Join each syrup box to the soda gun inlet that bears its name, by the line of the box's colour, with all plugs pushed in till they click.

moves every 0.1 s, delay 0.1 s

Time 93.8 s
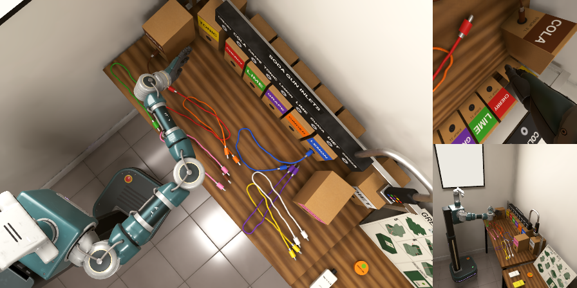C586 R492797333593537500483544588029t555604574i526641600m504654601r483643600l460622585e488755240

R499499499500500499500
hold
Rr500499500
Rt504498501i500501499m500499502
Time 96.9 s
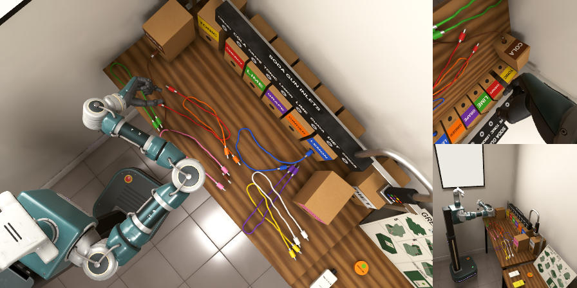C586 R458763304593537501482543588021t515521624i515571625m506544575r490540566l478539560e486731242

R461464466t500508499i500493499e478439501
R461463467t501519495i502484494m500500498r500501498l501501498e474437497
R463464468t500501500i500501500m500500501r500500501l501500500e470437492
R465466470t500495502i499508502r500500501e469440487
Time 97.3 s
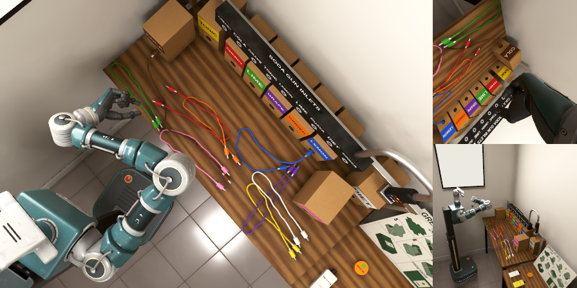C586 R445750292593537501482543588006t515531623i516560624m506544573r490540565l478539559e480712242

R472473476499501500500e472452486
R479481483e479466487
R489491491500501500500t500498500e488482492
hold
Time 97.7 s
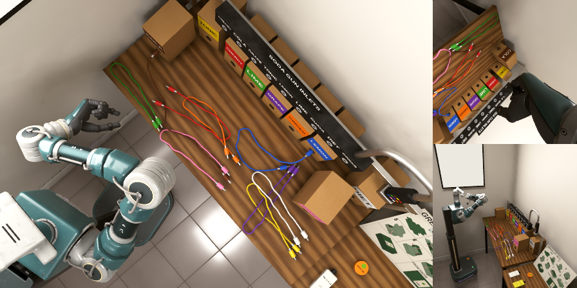C586 R434739282593537500483544588014t515526625i515568625m506544574r490540566l479539559e469692236

hold
R499499500
hold
R498499499 B500500504
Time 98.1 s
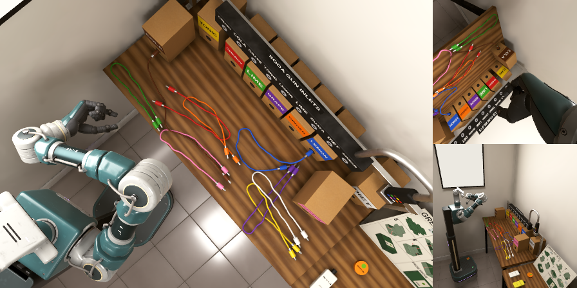C586 R433738282593537500483544588015t515525624i515568625m506544574r490540566l479539559e468690236

B501498514
B503496529
B506493544
B508492558
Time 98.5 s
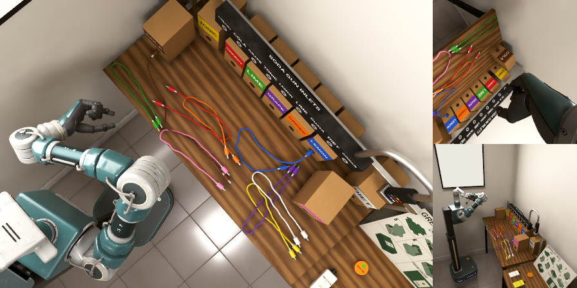C586 R431738283593537503480544588015t515525624i515568625m506544574r490540566l479539559e467690238

B509490568
B509490575
B510489578
B510490578
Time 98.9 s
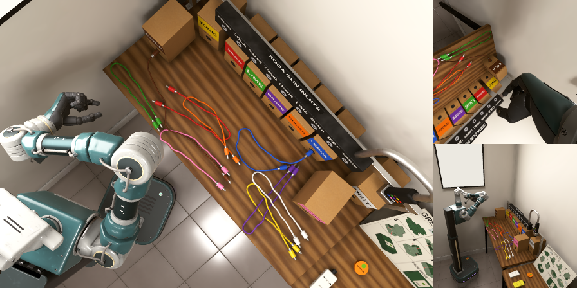C586 R419738291591537519465544583015t515525624i515568625m506544574r490540566l479539559e462690253

B510490575
B509491568
B507492558
B505494545
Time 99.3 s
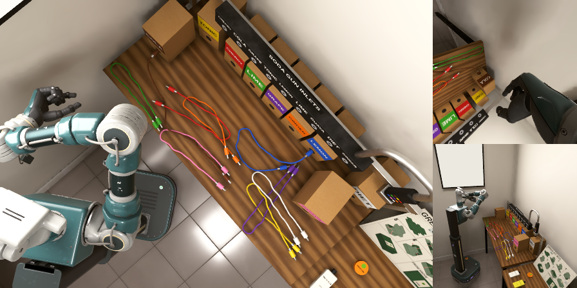C586 R401738297584537540446544572015t515525624i515568625m506544574r490540566l479539559e451690272

B503496530
B502498515
hold
hold
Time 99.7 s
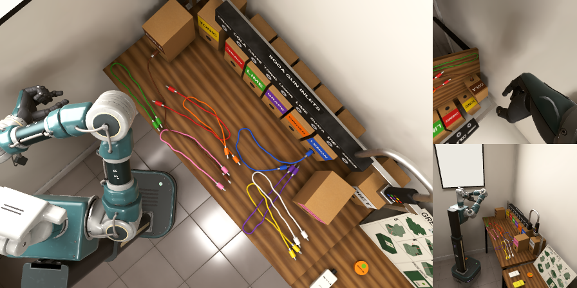C586 R395738298581537546441544568015t515525624i515568625m506544574r490540566l479539559e447690275

B500500500
hold
R499501500498499499500
R500502501495498499500
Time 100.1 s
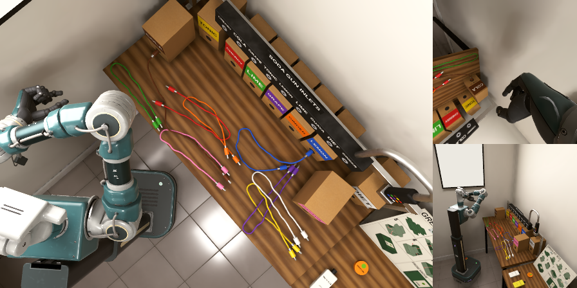C586 R395738298581537546441544568015t515525624i515568625m506544574r490540566l479539559e447690276

R501503502492497499500e508512508
R502505503489495498500
R504507505485494497500e514521512
R505508506483492498500e516525513
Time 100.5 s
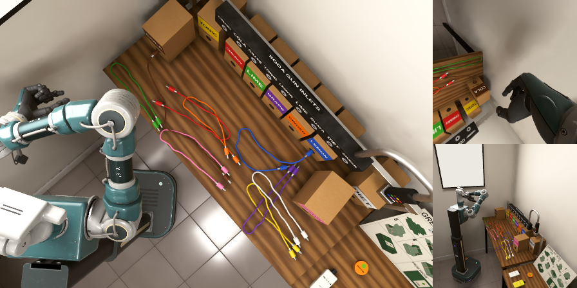C586 R395739299579540546439551560015t515525624i515568625m506544574r490540566l479539559e450694278

R506510508481490498500e519530514
R507511510479488499500e521532513
R509514511477486500500e523537513
R512516513476483502500e525541511
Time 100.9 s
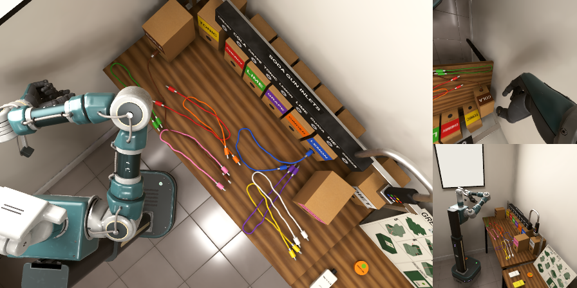C586 R398744303574550544434566536015t515525624i515568625m506544574r490540566l479539559e457705283

R514519515476481503500e527545509
R517522517476480505500e526548506
R519525517476478508500e528550502
R521528518478477511500e528552498
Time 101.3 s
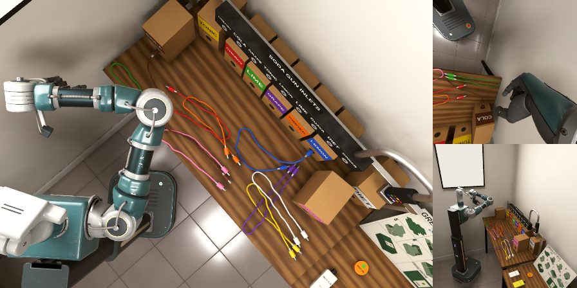C586 R403752309561567542427568496015t515525624i515568625m506544574r490540566l479539559e467722287

R524531518480477513500e529551493
R527534517482477516500e527553489
R529537515485478518500e528552484
R531539514488479520500e529547479
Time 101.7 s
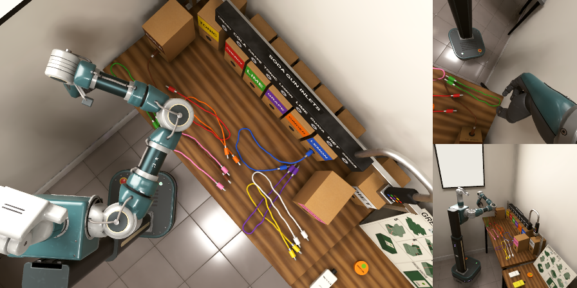C586 R414767317529590533425543450015t515525624i515568625m506544574r490540566l479539559e482748282

R533541512491481521500e527545476
R535540509494483522500e525543473
R536541506497485522500e524539470
R538540503500487522500e523534468
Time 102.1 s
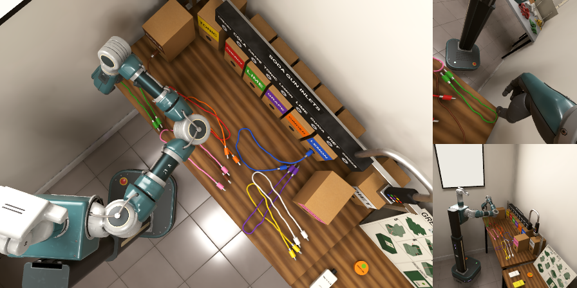C586 R425782321498596526431518430015t515525624i515568625m506544574r490540566l479539559e490762275

R538538501502490521500e521530467
R538536499504492519500
R537533497506494517500
R536530495507496516500
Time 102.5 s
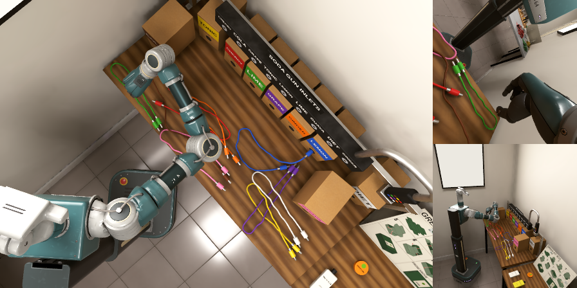C586 R440798321466591525439500421015t515525624i515568625m506544574r490540566l479539559e499774261

R534527493508497514500
R532523492508498511500
R528520493508499509500
R524516493507499507500
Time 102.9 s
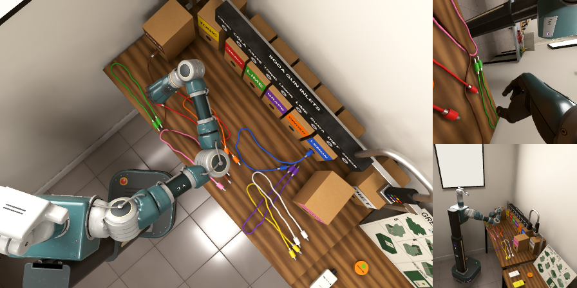C586 R455809319447578533444497418015t515525624i515568625m506544574r490540566l479539559e507780247

R521513493506500506500
R516509494505500504500
R512507495504500502500
R506504497502500501500
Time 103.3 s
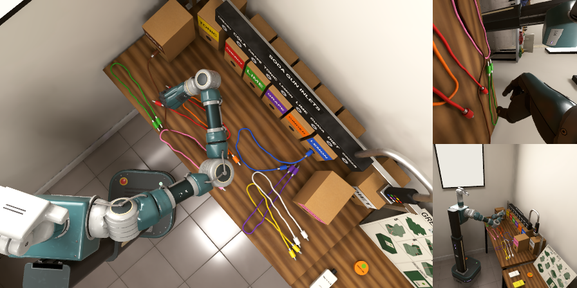C586 R463814317441571539444499417015t515525624i515568625m506544574r490540566l479539559e509781241

R502501499501500501500
hold
R499499499
hold
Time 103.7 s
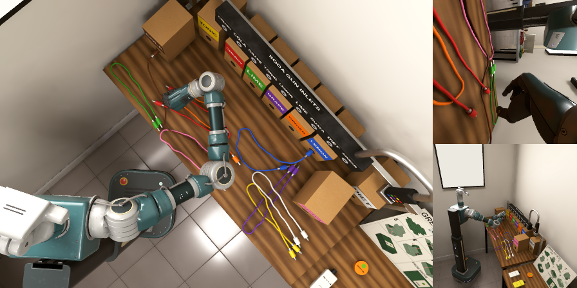C586 R464815317440569540444500417015t515525624i515568625m506544574r490540566l479539559e509782240

hold
R503506502
R508513507
R513520512500500499500
R515522514
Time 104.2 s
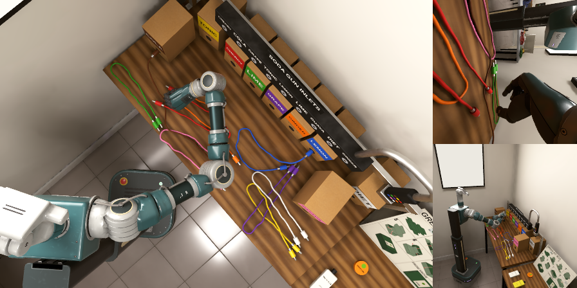C586 R467818319440569540444500417015t515525624i515568625m506544574r490540566l479539559e507783243

R513520511
R509514507
R505506504
R501502501
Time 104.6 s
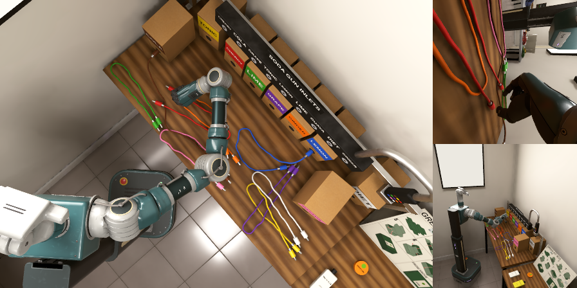C586 R472825323440570540444500417015t515525624i515568625m506544574r490540566l479539559e504784247

hold
hold
hold
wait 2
R493503504500499499500
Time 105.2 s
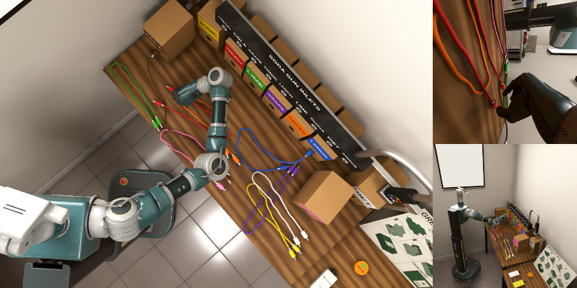C586 R472826323441570540444500417015t515525624i515568625m506544574r490540566l479539559e504784247

R486508508499498498500
R481513512499497497500
R482515511498497497500
R487515508499498498500
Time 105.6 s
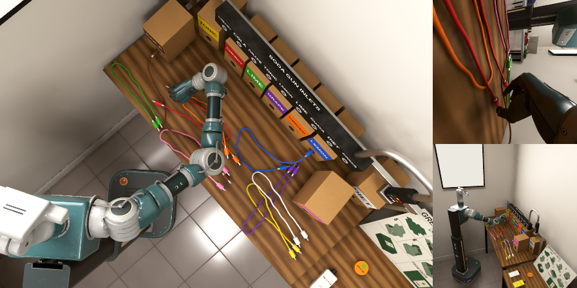C586 R467831328441572537447500415015t515525624i515568625m506544574r490540566l479539559e499785254

R493513503
R497508500
R499503499
hold
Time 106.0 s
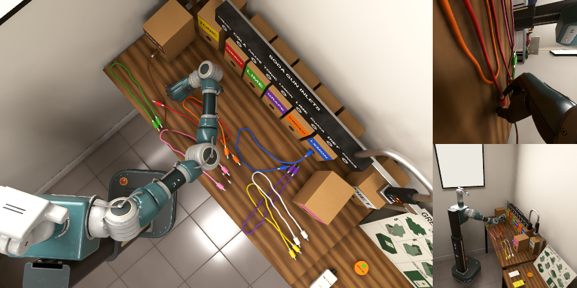C586 R465835329441573536448500415016t515525624i515568625m506544574r490540566l479539559e496786255

R499500499
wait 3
Rt500506500i500495500
hold
Ri500494500
Rt501505500i501493500
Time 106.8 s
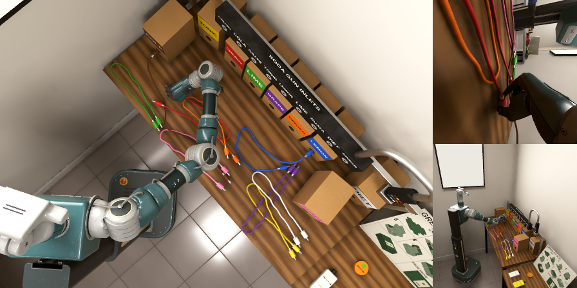C586 R465835329442573536448500415009t515530624i515565626m506544574r490540566l479539559e496786256

Rt500504500i501493500
Rt500504500i501492499
Rt501506498i502490497
Rt502519493i504477491m500500498r500500498l500500498
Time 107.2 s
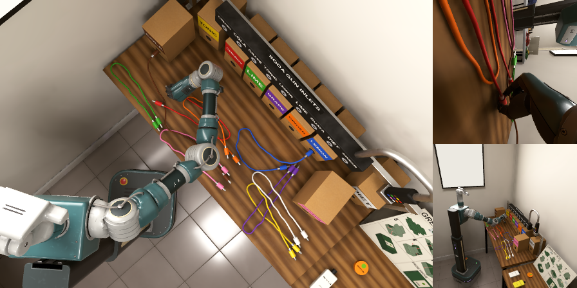C586 R465835328441573536448500415005t515532625i515562627m506544574r490540566l479539559e496786256

Rt504531486i507467484m500500497r500500497
Rt504535483i507464481m500500497l501500497
Rm500500497r500500497
Rm500500497r500500497l501501497
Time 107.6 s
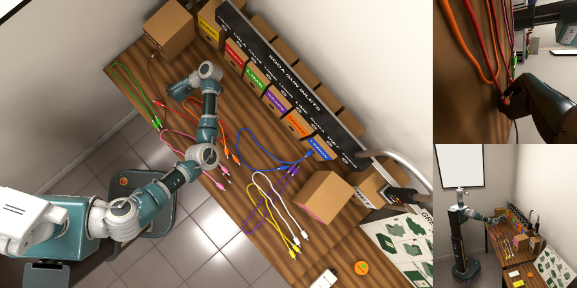C586 R465835328441573536448500415002t515535624i515560626m506544571r490540563l479539557e496786256

R500494499m500500497
R501483499500502500500i507464480m500500497r500500497l500500498
R505474499500507500500t504530486i506466483m500500497l500500498
R510474498501514500500t503523491i504473489m500500497r500501497l500500498
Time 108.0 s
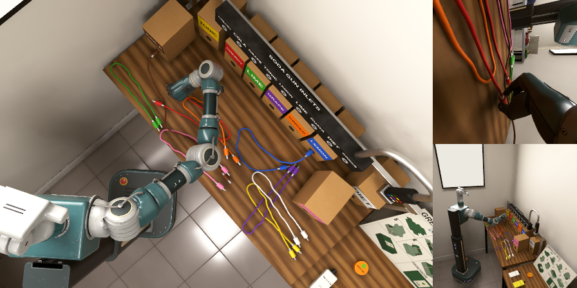C586 R466829329443573538445500417002t515535624i516560626m506544567r490540559l479540554e499785254

R513479497501519500500t503517494i503479492m500500497r500501497l500501498
R514484497501520501500t503521492i503476490m500500497l500501498e520496472
R514487498501520501500t503519493i503477491m500500497r500501498e518495474
R515489499501520501500t502516495i499481493m500501498l500501499e516495474
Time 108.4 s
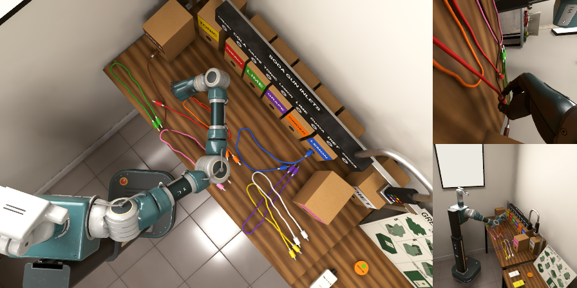C586 R473823329455572553424501434001t512535623i525558626m506544563r490541556l478541551e507783242

R514489499501520501500t507515495i494482492r499502499e515496474
R514489499501520501500t509516495i500482493e514494474
R514488499501520501500i502483493
R514488499501520501500
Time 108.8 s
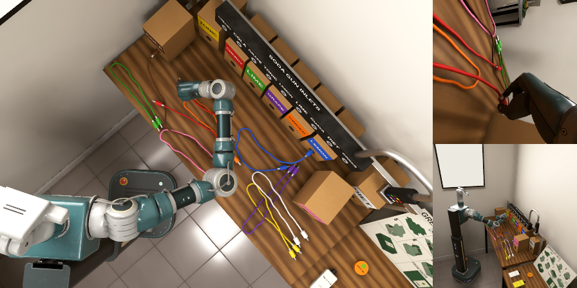C586 R479819329469571563411501455004t516533625i516559626m506545562r490542556l478542551e511782234

R514489499501520501500t502518493i503484494r500501500
R514490499501520500500
R513491500501520500500
R512492501500520500500
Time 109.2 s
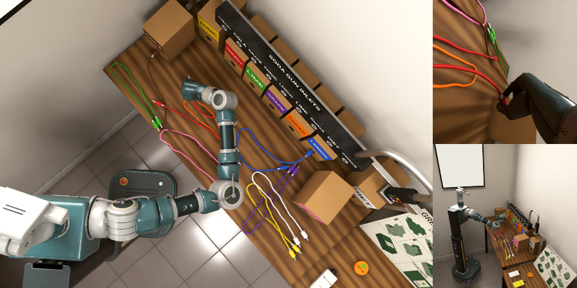C586 R486814330489570571401500485004t518533624i516560626m506545562r490543556l478542551e517777222

R511494503500520500500t500518494
R510495504500520500500
R509497504500520500500
R509497504500520500500
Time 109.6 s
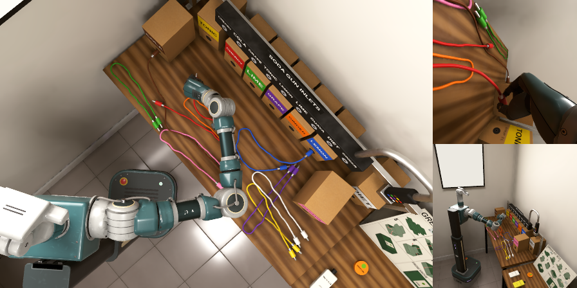C586 R491812331507570571400500509004t517533624i516560626m506545562r490543556l478542551e519773218

R509498505500520500500
R510497506500520499500
R510498506500521499500
R509497505500521500500t501519493i503481493
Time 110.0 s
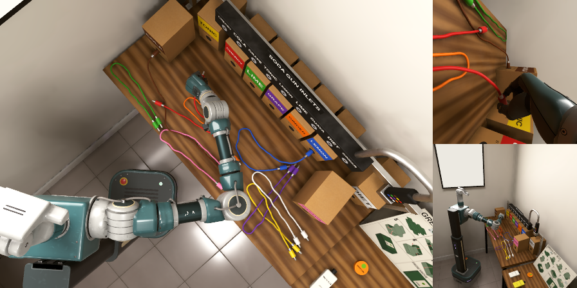C586 R496812334527570566407501536004t517533624i516560626m506545562r490543556l478542551e521768216

R510498507500520501500
R513500510500520500500t501518494i502483494
R517504515500520500500t502519494i502481493
R523507520500520500500
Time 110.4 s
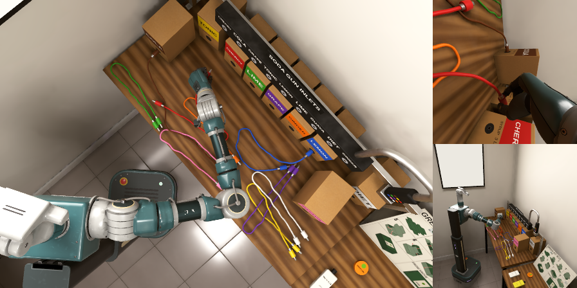C586 R502812337544570557421500561004t516533624i516560626m506545562r490543556l478542551e521769217

R524509521500517500500t502522492i504477491
R520508518500512499500t503526490i505474489
R512505511500507499500t504529487i506471486
R505502504t504528488i505473487
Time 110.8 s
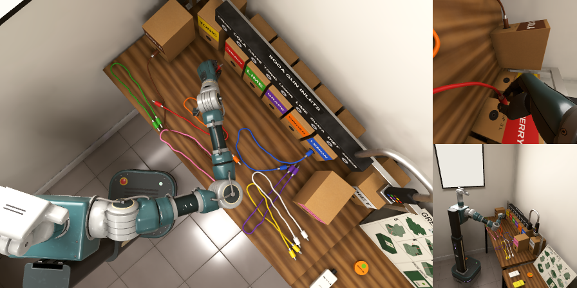C586 R512815345555570546435500576003t515534624i516560626m506545562r490543556l478542551e515780225

R501500500t503520493i504480493
Rt502517494i503483494
hold
Rt503517494
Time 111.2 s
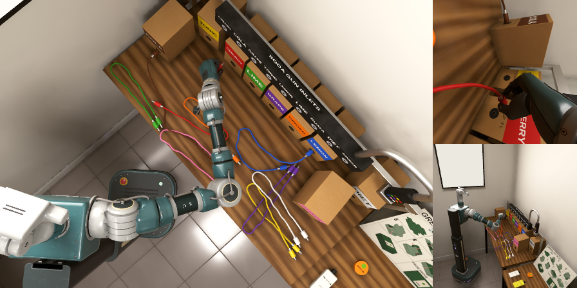C586 R513815345555570546436500577004t515534624i517560626m506545562r490543556l478542551e515780225

hold
hold
R504505500499501502500
R510510500497502503500
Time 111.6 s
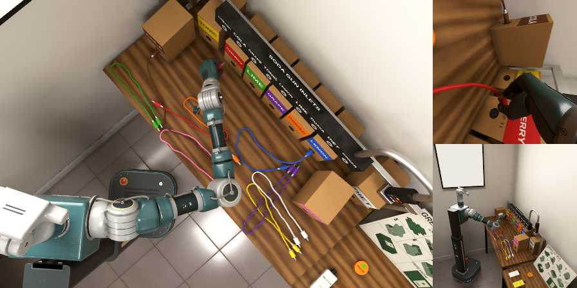C586 R513816345555570546436500577004t515534624i516560626m506545562r490543556l478542551e515780225

R515515500496502505500
R516515501496502505500
R514513503497502504500
R510508505498501503500
